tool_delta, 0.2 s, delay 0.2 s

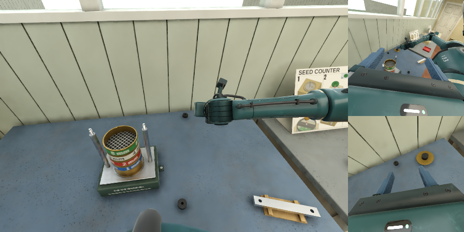R 128 365 475, 4 59 80, 100 1 -5, 66. L -297 54 85, 77 16 61, 62 3 -79, 110. Base. Head -8 40. Camera 545, 0 64 77, 100 0 0

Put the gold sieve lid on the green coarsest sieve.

R488551582495500503500 L500500500 B500500500
